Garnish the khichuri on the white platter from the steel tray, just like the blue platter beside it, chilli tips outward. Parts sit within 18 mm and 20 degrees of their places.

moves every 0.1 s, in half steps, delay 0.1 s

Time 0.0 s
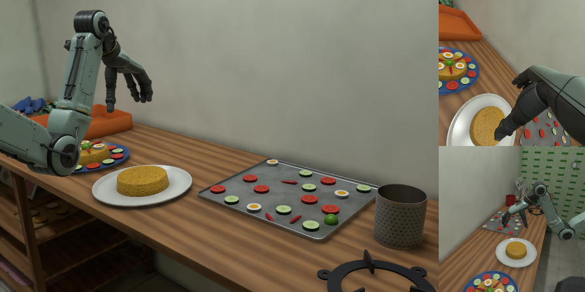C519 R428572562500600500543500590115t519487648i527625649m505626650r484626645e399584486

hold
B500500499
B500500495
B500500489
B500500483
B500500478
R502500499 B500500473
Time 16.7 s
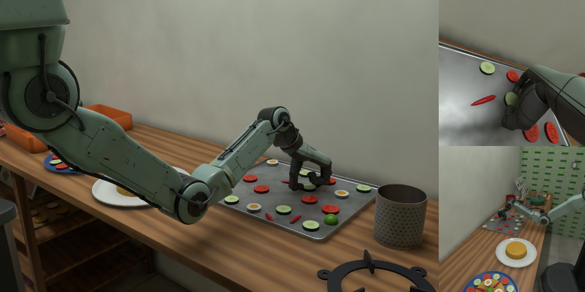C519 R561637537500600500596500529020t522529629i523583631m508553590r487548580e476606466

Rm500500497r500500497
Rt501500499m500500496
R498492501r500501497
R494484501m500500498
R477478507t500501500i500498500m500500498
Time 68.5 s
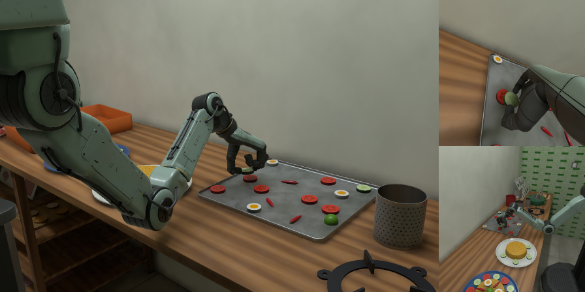C519 R514629553501600501593499536020t523529629i523583631m508553584r487549575e453614471

R393498476499484503500
R396500477497486504500
R399502478496486502500
R401504479498484501500
R407506481499484503500
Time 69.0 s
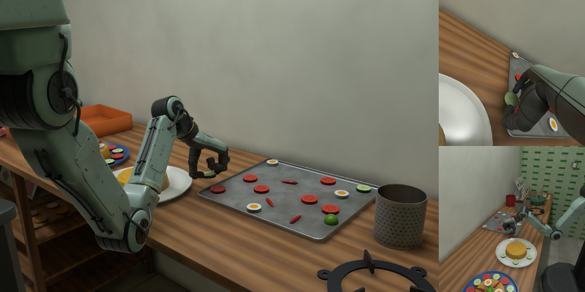C519 R486629547501600500587499549020t523529629i523583631m508553584r487549575e440623462

R417508482499484503500
R429512485498486501500
R442516487498490501500
R457520491499494503500
R475524495
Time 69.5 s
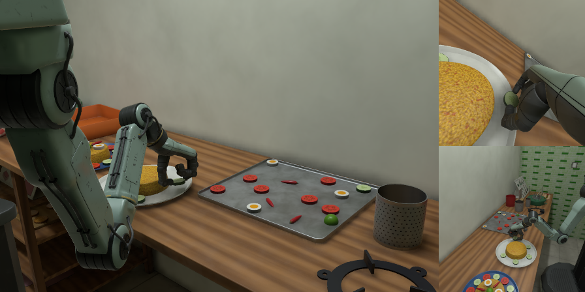C519 R464631542501600500580499560020t523529629i523583631m508553584r487549575e431628454

R490524498
R497518499
R500510500
R500504500
hold
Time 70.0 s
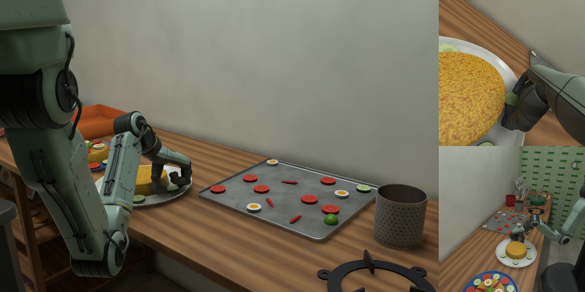C519 R461636541500600500580500561020t523529629i523583631m508553584r487549575e430629450

hold
R500498500i500499500
Rt500501500i500499500
R500498500t500499500i500501500
hold
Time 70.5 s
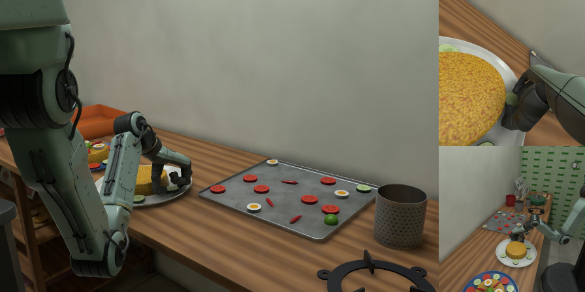C519 R461636541500600500580500561020t523529629i523583631m508553584r487549575e430629450

Rt500498500i500502500
Rt500497500i500503500m500500501r500500501
Rt499495500i499505500m500500503r500499503
Rt499497500m500500504
Rr500500503
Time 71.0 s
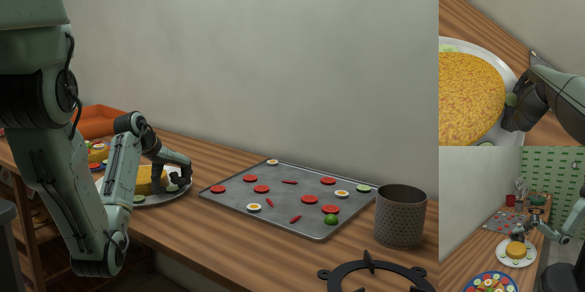C519 R461636541500600500580500561025t522525629i522586631m508552586r487549576e430629450

Rm500500502r500500502
R500492500t499496504i499504504
R502484499t496495508i498505507m500500501
R517476498t498495507i498505507
R538472499t497498504
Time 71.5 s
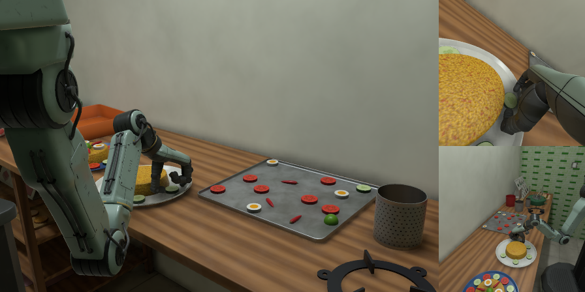C519 R461635541500600500580500561033t521520633i521592635m508552589r487548579e430629451

R562474497500498500500t499499501i500501501
R582480494
R597484492t502499500
R605488493
R607492494
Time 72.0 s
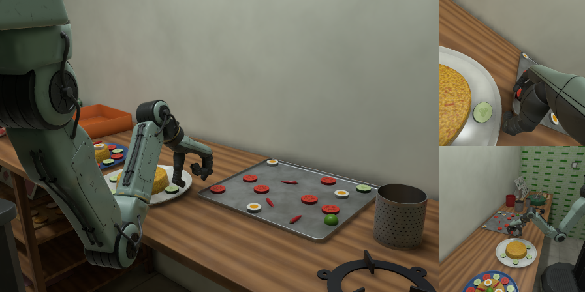C519 R479628540499600500579501561037t519518637i520595638m508552589r487548579e438626456

R606494492
R606494492501500497500
R605496493
R606496492
R607496494
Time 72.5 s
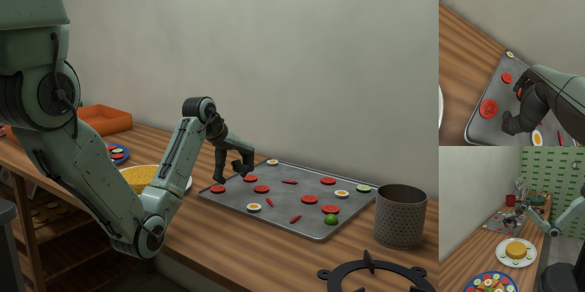C519 R509627538500600499579501562037t520517637i520595638m508552589r487548579e452622459

R607498494502498499500
R605498493
R605498493
R605498495
R607500494
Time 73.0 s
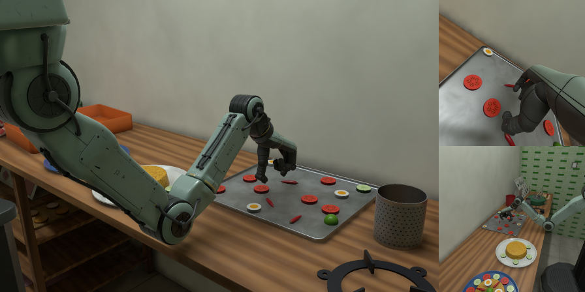C519 R538626536499600500578501562037t520517637i520595638m508552589r487548579e468614461

R606500492
R606500492
R605500495
R601502495501500497500
R597502495
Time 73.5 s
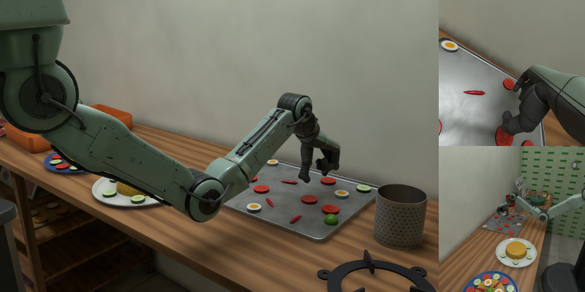C519 R568626534499600500578501562037t520517637i520595638m508552589r487548579e485601463

R586502496
R575502497
R567504499501498497500
R558506499
R547506500
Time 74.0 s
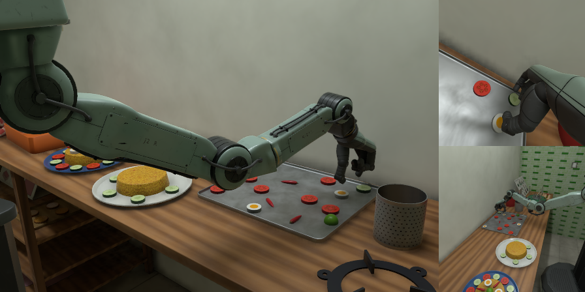C519 R591627532499600499578501563037t520517637i520595638m508552589r487548579e500583464

R538508500
R523512501
R508514503
hold
R499502503
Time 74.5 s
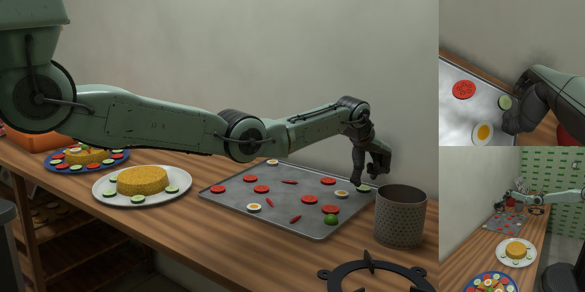C519 R600630532500600500577500563037t520517637i520595638m508552589r487548579e507570465

hold
hold
hold
R494512489
R492522480
R494522483
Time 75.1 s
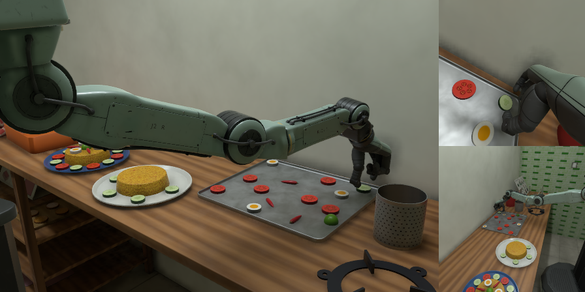C519 R600630532500600500577500563037t520517637i520595638m508552589r487548579e506573464

R499512494
R499506498
R496502497
R491504496
R488502495
